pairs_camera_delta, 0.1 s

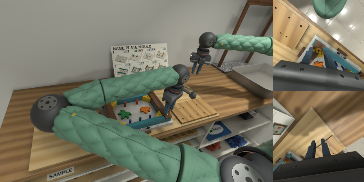R 378 -121 988, -9 79 60, 99 15 -5, 19. L 166 94 787, -9 80 60, -70 38 -61, 38. Camera 647, 9 -79 -60

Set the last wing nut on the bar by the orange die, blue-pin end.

R: position x=+0 y=+0 z=+0 | L: position x=+0 y=+4 z=+3 rotation rx=+0.1 ry=+0.0 rz=+0.0 grip=-38
